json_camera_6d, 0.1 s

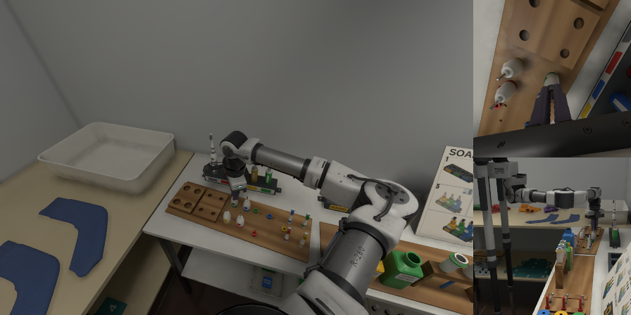R -6 134 705, 0 76 65, -27 -63 73, 7. Base. Camera 1427, 0 -76 -65
{"arm": {"position": [-0.006, 0.134, 0.705], "rotation": [-0.962, 0.176, -0.207, -0.271, -0.627, 0.730], "gripper": 0.007}, "base": [0.000, 0.000, 0.000]}

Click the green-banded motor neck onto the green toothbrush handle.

{"arm": {"position": [-0.005, 0.120, 0.695], "rotation": [-0.962, 0.176, -0.206, -0.271, -0.627, 0.730], "gripper": 0.000}, "base": [0.000, 0.000, 0.000]}
